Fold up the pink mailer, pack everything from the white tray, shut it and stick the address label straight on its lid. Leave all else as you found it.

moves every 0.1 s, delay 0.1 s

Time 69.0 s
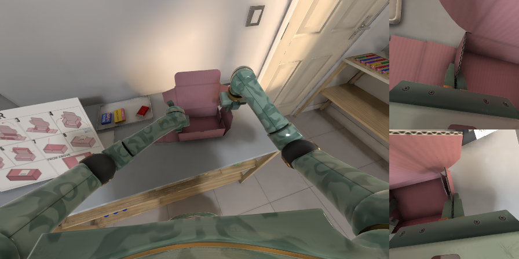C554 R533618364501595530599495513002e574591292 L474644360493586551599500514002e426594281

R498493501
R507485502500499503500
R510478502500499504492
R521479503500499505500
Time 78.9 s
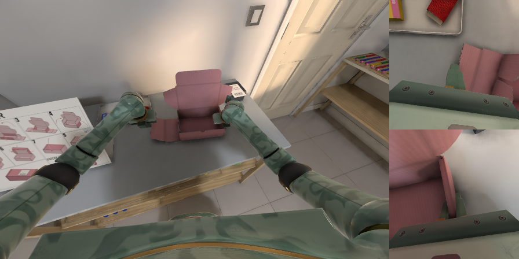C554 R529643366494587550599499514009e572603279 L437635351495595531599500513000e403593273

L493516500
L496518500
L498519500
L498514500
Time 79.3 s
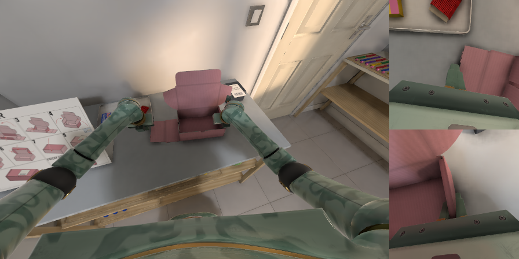C554 R529643366493587550599499514009e572603279 L434641351496595531599500513000e401594271

L499506500
L502502500
L507500501
L510495502500500498500
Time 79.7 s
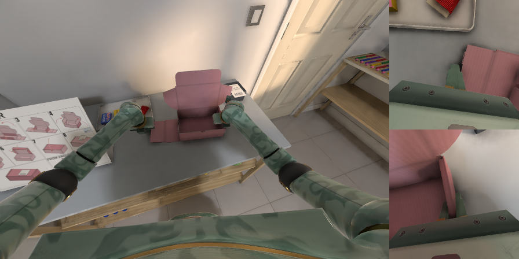C554 R529643366493587550599499514009e572603279 L434645351496595531599500513000e402595270

L510486502501501494500
L514478502502502489500
L519474503502503486500
L523475503501503486500
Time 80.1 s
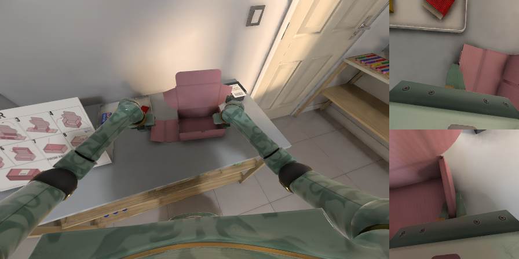C554 R529643366493587550599499514009e573603279 L438639352504595532599492512000e402594271

L525478503501502487500
L525487503501501491500
L522501503500501497500
L516514503
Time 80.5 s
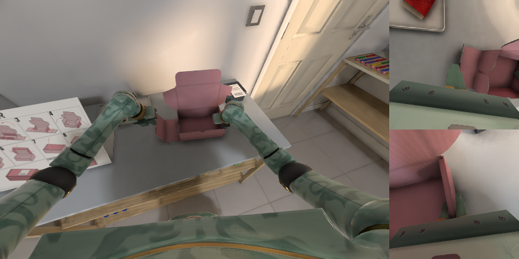C554 R529643366493587550599500514009e572603279 L447630353521592534596475510000e402593272

L509521502500500502500
L504524500500499503500
L503524500499500504500
L502519501500500503500
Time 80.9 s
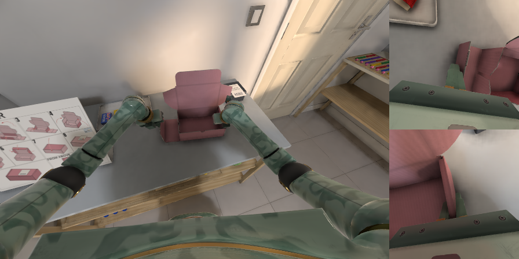C554 R529643366493586550599499514009e572603279 L452638353518592533597477510000e407596272

L502514500
L501509500
hold
L502501500500500499500
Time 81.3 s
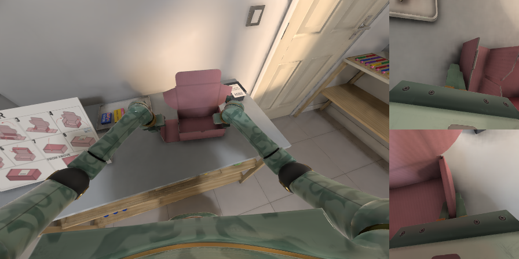C554 R529643366493586550599499514009e572603279 L452644354516593533597480510000e408597272

L505499501500501496500
L506497501500501494500
L505493501500501492500
L505490500501502491500
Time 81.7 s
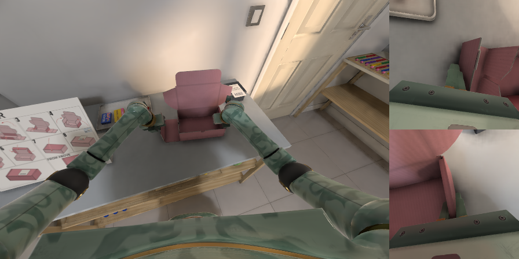C554 R529643366494586550599499514009e572603279 L453644354520592533596475509000e408597271

L504488501501502491500
L503486501501501491519
L503483502501501490500
L506487501500502491527
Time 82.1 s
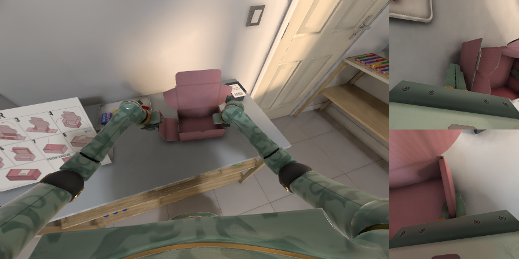C554 R529643366494586550599499514009e572603279 L452639354532588534593463507014e405596270

hold
hold
L502501500
hold
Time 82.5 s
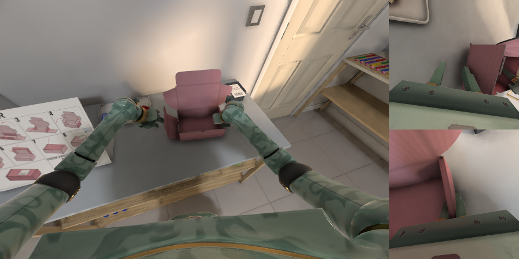C554 R529643366494586550599499514009e572603279 L453635354540585534590456506041e403596270

hold
hold
L509498501500501497500
L517494502500501493504
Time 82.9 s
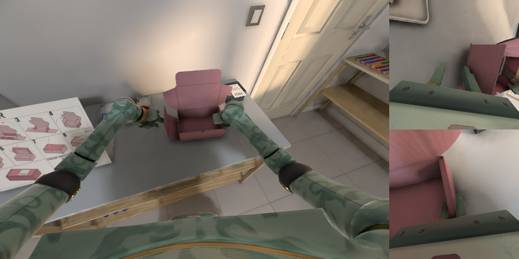C554 R529643366494586550599499514009e572603279 L454635354540585534589456506041e403596270

L523493503501502490500
L525494504501502489503
L524493504500502491500
L522493504500501495503
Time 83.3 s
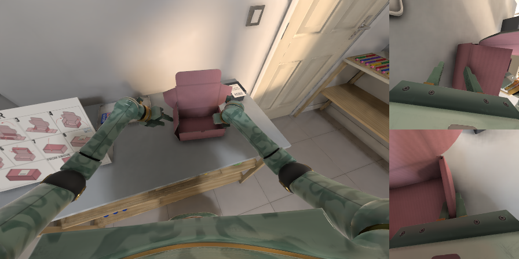C554 R529643366493586550599500514009e572603279 L463631355553578533582443503048e406597270

L522493504
L521494503500500500500
L522498502500500502500
L521502503500500503500
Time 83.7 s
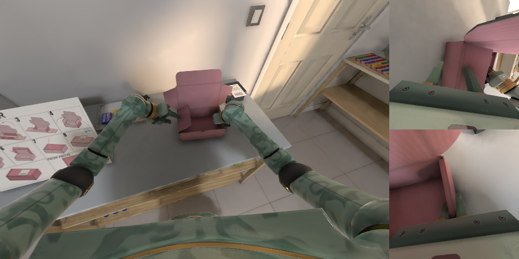C554 R529643366494586550599499514009e573603279 L472628357555577533581441503050e411597273

L519505503499500503500
L515506502499499504500
L510508500499498512500
L505508500499497521500
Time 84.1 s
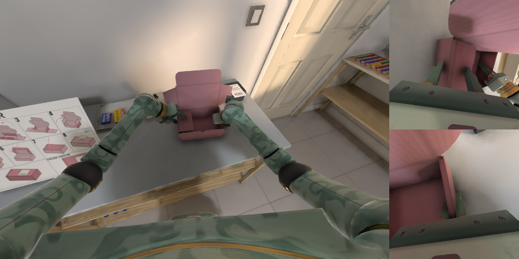C554 R529643366494586550599499514009e572603279 L479630358549580533584447504051e416596276

L504509500499496525500
L503510501500495525497
L501512501502495524500
L499515501504495523494
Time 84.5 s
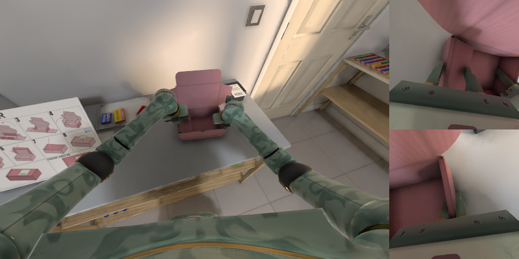C554 R529643366494586550599499514009e572603279 L480632358514592536598482510049e425593283

L495517503508496521500
L492516504510497515490
L489512503509499504490
L491508502507502494490
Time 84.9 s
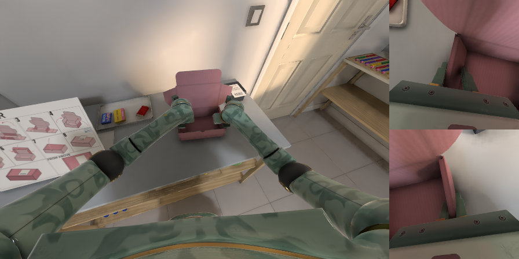C554 R529643367494587550599499514009e572603279 L477638359487587547599507515034e432593284

L493503502504502494466
hold
L498504501
hold
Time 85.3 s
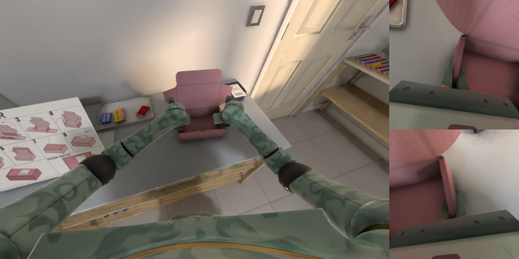C554 R529643367494587550599499513009e572603279 L475638359493586551599500513009e426595281

hold
L501509501500499500497
L501514501
L501518501
L501521501499499499507
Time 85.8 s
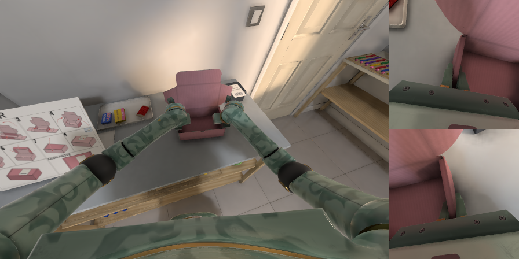C554 R529643367494586550599499513009e572603280 L475639360493585552599500513009e426595282

L500524501499499499507
L501521501
L501518501
L501518501
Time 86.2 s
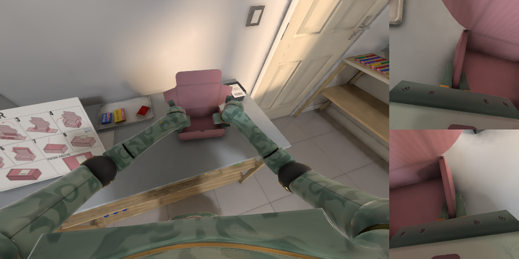C554 R529643367494587550599499513009e572603279 L475643359493586551599500513010e427595281

L501518501
hold
hold
hold
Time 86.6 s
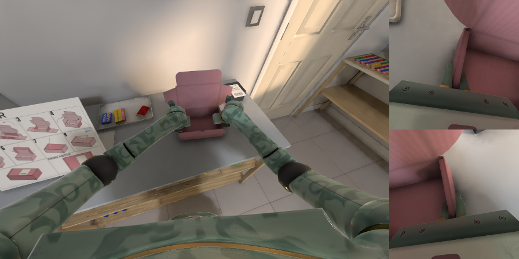C554 R529643367494587550599499513009e572603280 L475643360493586550599500513010e427595281

L500512502502500500510
L499507501502500500523
L499501501
L498494500
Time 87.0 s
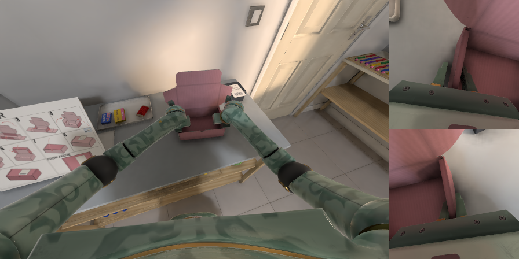C554 R529643367494587550599499513009e572603279 L475643359494587549599500513032e427595281

L499478494e492499498
L500462488502501500500
L501456487502506500500
R499505500 L500456491502511499504
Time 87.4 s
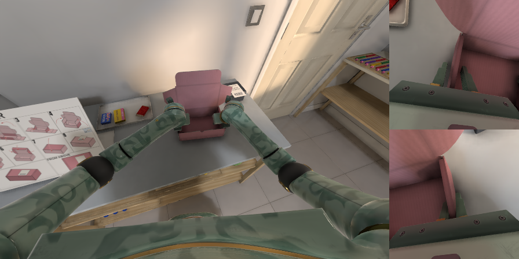C554 R529643366494587550599499514009e572603279 L475634356494586551599499512032e424595280

R500503499 L498459498502519498500
R500500500 L497463504503526498505
R497500506501494501500 L497464506504529497500
R494500513501488501500 L497464505505530496500
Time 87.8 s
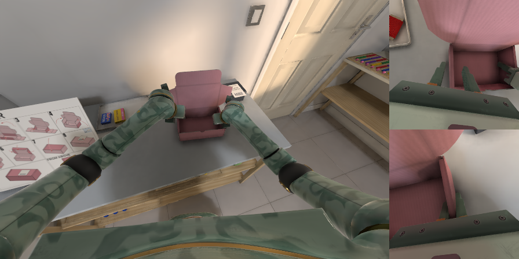C554 R529642366493586550599500514009e572603278 L475616354511583554599497485040e415592280

R496503510501491500500 L497464505505530496500
R499506503 L497464504504530497505
R500506501 L497464503504530497500
L497464504504530496500
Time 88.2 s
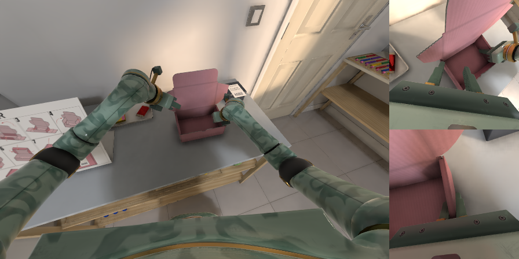C554 R527643370488586549597500525009e573601282 L474600356539579548582495442045e404584283

L497464504504530496500
L496465505504529496504
L496466512504527497500
L497469521504524497500
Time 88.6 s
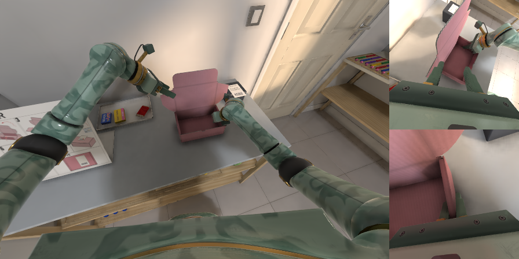C554 R527643370488587549597500525009e573600282 L472585357561573529548496412049e400574287

L500478531502515498500
L501488535501505499500
L501496523
L500500508501499501497
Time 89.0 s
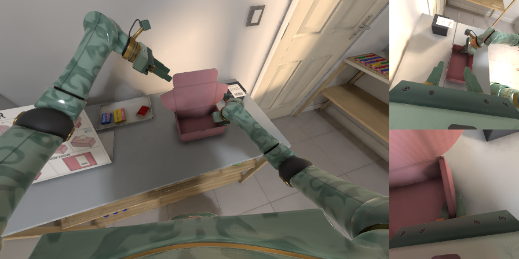C554 R527643370488587549597500525009e572600282 L471574369569570516524498403049e410562297

hold
L500501501
hold
hold
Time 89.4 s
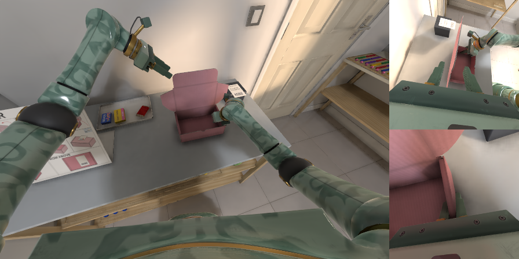C554 R527643370488587549597500525009e572600282 L471574371569571517525499403046e412561298

hold
hold
hold
L500500500
L500499500
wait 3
L508508503
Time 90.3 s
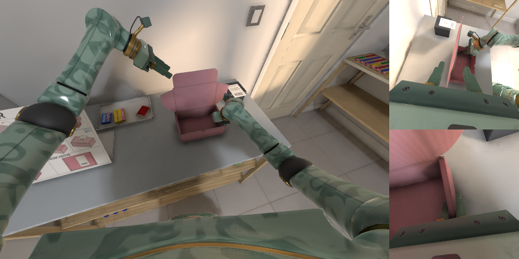C554 R527643370488586549597500525009e572600282 L471574371569571517525499403046e411561298

L515515505500500500496
L518517506
L517516506500500500500
L517516505
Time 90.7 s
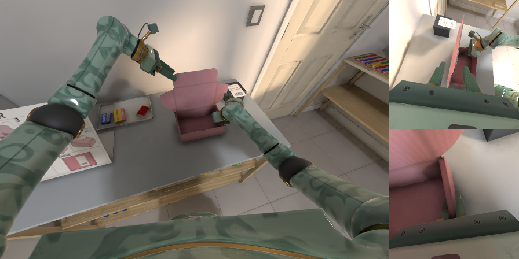C554 R527643370488587549597500525009e572600282 L476579373569571517525499403042e416563299

L515515505500500500478
L509510503
L503503501500500500480
hold
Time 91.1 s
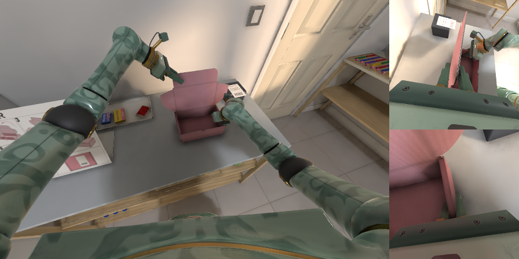C554 R527643370488587549597500525009e572600282 L482585375569571516525498403020e421564300

L500500500502500501500
L501500499512499503500
L501501496524499506500
L501502494529500507500
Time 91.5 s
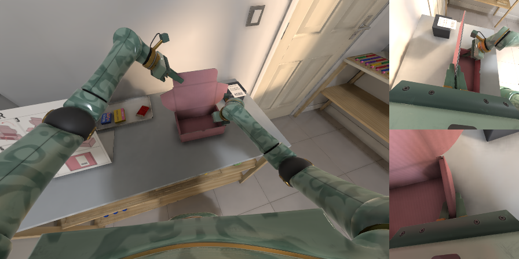C554 R527643370487587549597500525009e572600282 L483585374567571522525506403002e419567298

L502503495529500508500
L502504496530499508500
R501506500502500501500 L501504496530499508500e493532476
L501505496529499508500
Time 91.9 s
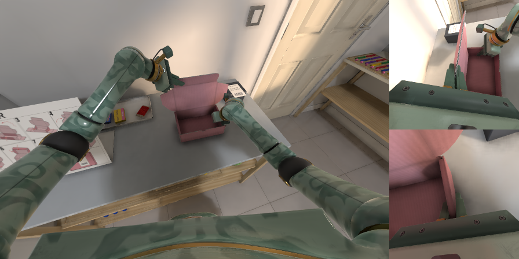C554 R527643370488587548597500525009e572600282 L483586371560561551521549416002e411580289

L501505497529499508500
L501506498529499508500
L501506498529499508500
L501506499529499508500
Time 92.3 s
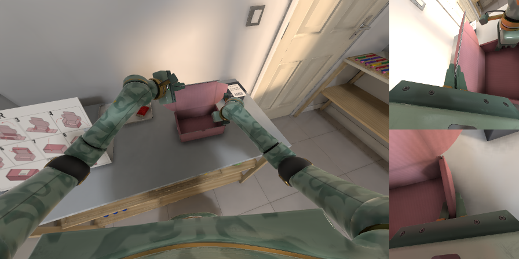C554 R527643370488587548597500525009e572600282 L484588369555540574514583445002e409592278

L501506499529499508500
L501507500529499508500
L501506501529499507500
L501506501529499507500
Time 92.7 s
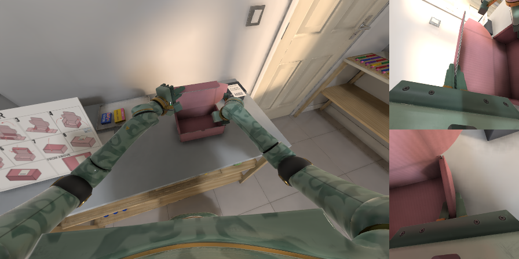C554 R527643370488587547597500525009e572600282 L484591368552509585503599487002e411601267

L500506501526498507500
L500504500516498504500
hold
hold
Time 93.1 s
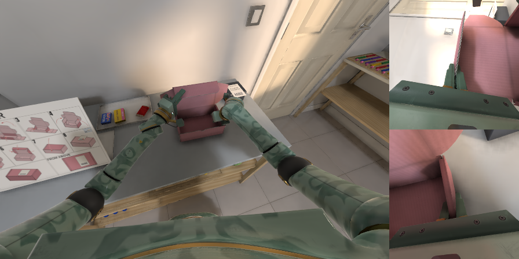C554 R527643370488587548597500525009e572600283 L484593368553483583494597523002e419608260

hold
L499499500497499499531
L498498496493499498537
L492497486488499497500
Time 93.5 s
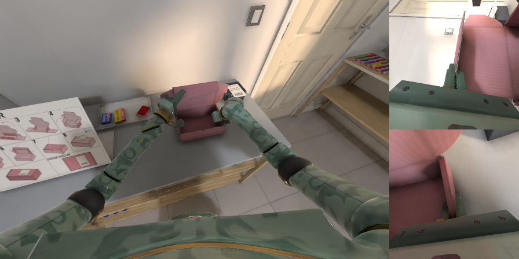C554 R527643370488587548597500525009e572600282 L484593368552485584494598521011e418607260

R502505500503500501524 L486495476485499496505
R502501501 L485495469485499496500
R502497503 L489496464486500496500e478500477
R502497503 L496497456492501498500
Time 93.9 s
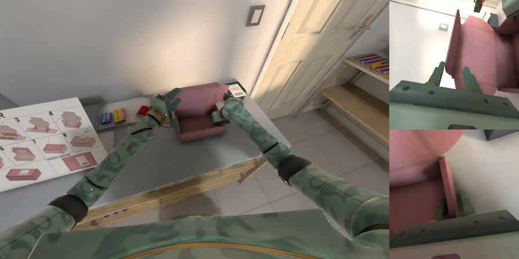C554 R527642370488587548597500525033e572600282 L479591358550500586500600501044e408606255

R501495501 L502498452
R502479493 L503499469500500500500
R505461486501500500492 L501499490
R512456488
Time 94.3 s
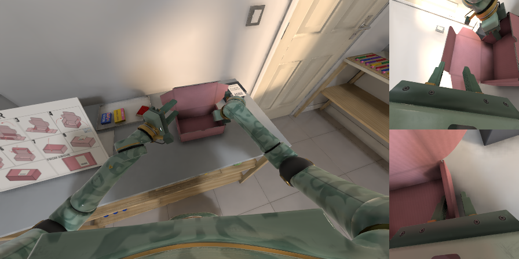C554 R527638370487586550597500525033e574600282 L478590341551505586501600493044e404609242

R520457493500500500509
R531458497500496500500
R540458500500492500540
R543457499500489501500
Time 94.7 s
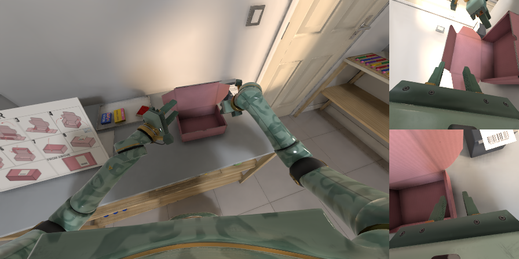C554 R536619366486585550596500527040e582598281 L478590341551505586502600493044e404609242

R543455498500487501527
R542453497500486501500
R542454496500486500505
R543454496501486500500
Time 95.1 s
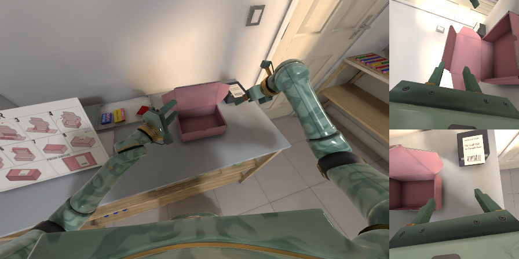C554 R555600365476585547590500545094e597587282 L478590341551505586501600493044e404609242

R543453496501486501500
R542453496500486501500e521469503
R542453496500486501500
R542455496501486500500
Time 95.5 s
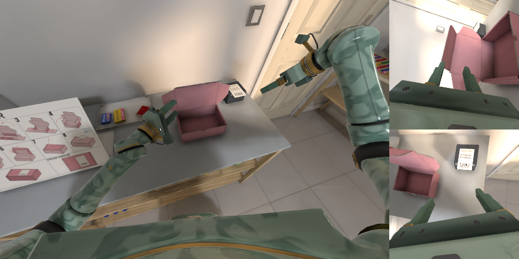C554 R573580363466584542578500563099e609574282 L478590341551505586501600493044e404609242

R539458496501487500500
R524474497
R508491499500498500500
hold
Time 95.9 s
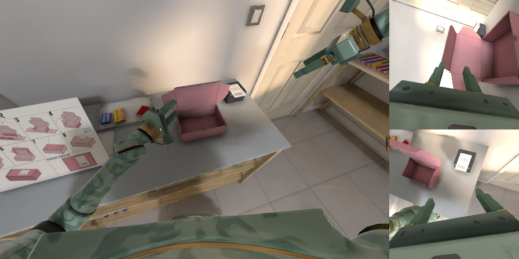C554 R589564362459584536566500575099e614560284 L478590341551505586501600493044e404609242

hold
hold
hold
R500499499 L500500499
R500499498 L500499498
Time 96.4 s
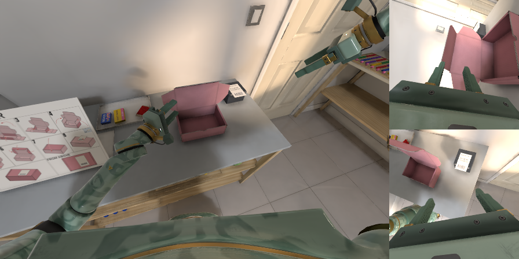C554 R589563362459584536566500575099e615560284 L478590341551505586501600493044e404609241

L500499498
hold
hold
B500500501
B500503509
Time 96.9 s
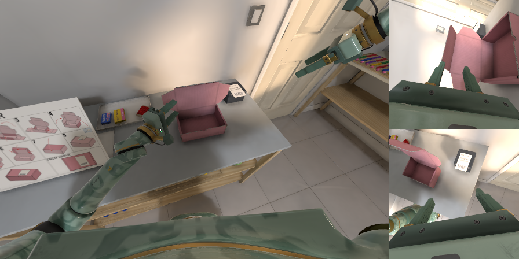C554 R589563362459584536566500575099e615560283 L478590341551505586501600493044e404609241

B499509525
B498514541
B498517553
B498520561
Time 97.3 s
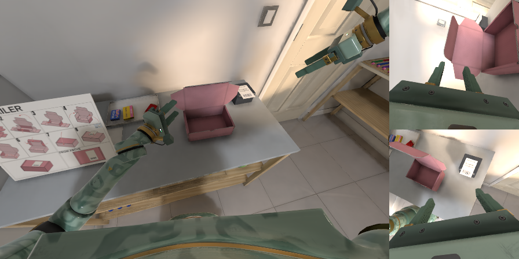C554 R589563362459584536566500575099e614560283 L478590341551505586501600493044e404609241

B497521563
B497520560
B498517551
B499513538
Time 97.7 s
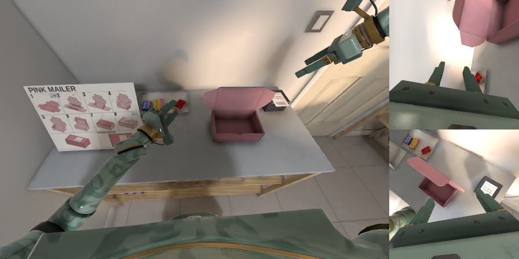C554 R589563362459584536566500575099e615560283 L478590340551505586502600493044e404609241

B499507521
B500503511
B502506517
B503511532
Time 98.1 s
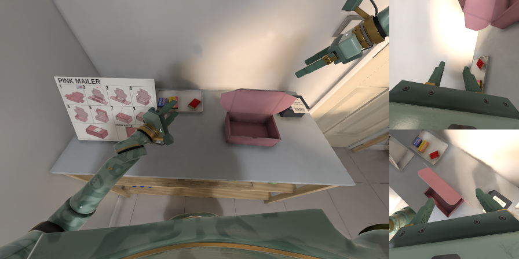C554 R589563362459584536566500575099e615560284 L478590341551505586501600493044e404609241

B504516547
B504519558
B504520563
B504520562
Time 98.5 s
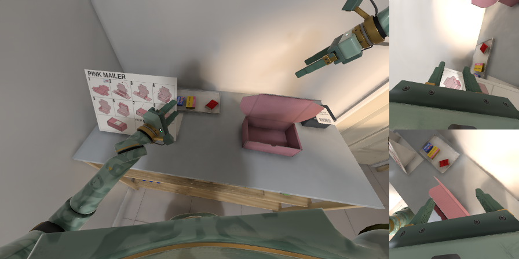C554 R589563361459584536566500575099e615560283 L478590340551505586502600493044e404609241

B504519556
B504515545
B502510530
B501505514
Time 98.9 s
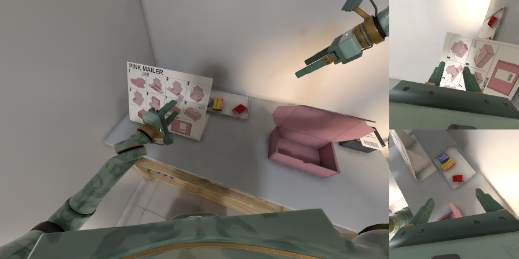C554 R589563361459584536566500575099e616560283 L478590340551505586502600493044e405609241

B502503512
B505506525
B508511541
B510516553
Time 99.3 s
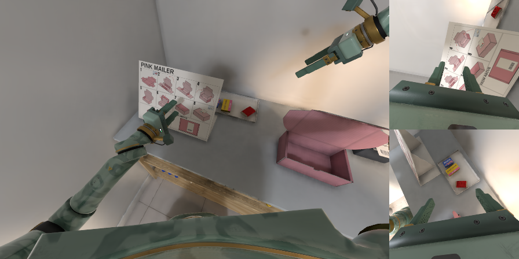C554 R589563362458584536566500575099e614560284 L478590341551505586501600494044e403609242

B511518561
B511518563
B510517560
B509514552
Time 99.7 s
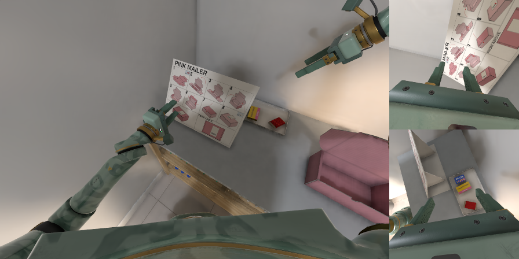C554 R589563362459584536566500575099e615560283 L478590341551505586501600493044e404609241

B507510538
B504506521
hold
hold
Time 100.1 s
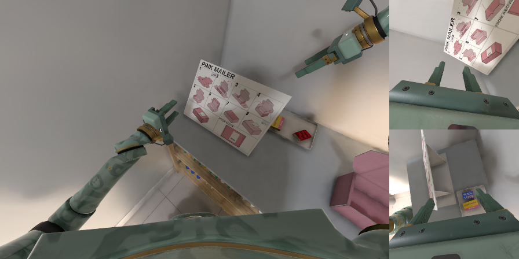C554 R589563361459584536566500575099e615560283 L478590340551505586502600493044e404609241

hold
hold
R513520511
R528541519
